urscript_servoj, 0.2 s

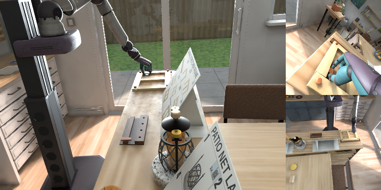R joints -58 80 -20 84 73 -13 -15, 510 320 16, 1 0 -100, 100 -4 1, 8, tips 15 31 124, 16 62 125, 7 45 66, -10 42 59, -22 41 53. Torso joints 916. Base. Camera 518 -1178 552, -3 91 -42, 100 0 -7
servoj([-1.0064, 1.4028, -0.3440, 1.4615, 1.2729, -0.2264, -0.2550])
rq_move(235)
set_thumb([0.015, 0.031, 0.124])
set_index([0.016, 0.062, 0.125])
set_middle([0.007, 0.045, 0.066])
set_ring([-0.010, 0.042, 0.059])
set_little([-0.022, 0.041, 0.053])
set_torso([0.916])
set_base([0.000, 0.000, 0.0000])

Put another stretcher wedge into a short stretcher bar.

servoj([-1.0076, 1.4009, -0.3457, 1.4627, 1.2759, -0.2250, -0.2574])
rq_move(233)
set_thumb([0.015, 0.030, 0.124])
set_index([0.016, 0.063, 0.125])
set_ring([-0.011, 0.042, 0.059])
set_little([-0.021, 0.041, 0.053])
